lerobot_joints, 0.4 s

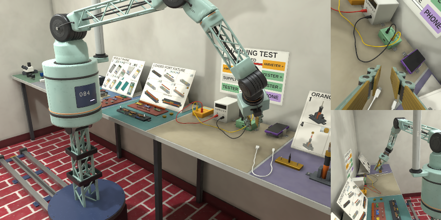R joints -17 73 70 -128 -55 19, 864 484 120, -24 60 -76, 67 67 32, 29. Torso joints 325. Base. Camera 1479 -757 670, -66 67 -34, 71 70 -1
{"j1.pos": -17.0, "j2.pos": 72.8, "j3.pos": 69.6, "j4.pos": -128.1, "j5.pos": -55.1, "j6.pos": 18.7, "grip.pos": 16, "t1.pos": 325.1, "forward.pos": 0.0, "left.pos": 0.0, "turn_left.pos": 0.0}

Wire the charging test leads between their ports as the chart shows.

{"j1.pos": -16.7, "j2.pos": 75.0, "j3.pos": 63.7, "j4.pos": -135.4, "j5.pos": -54.2, "j6.pos": 49.4, "grip.pos": 16, "t1.pos": 325.1, "forward.pos": 0.0, "left.pos": 0.0, "turn_left.pos": 0.0}
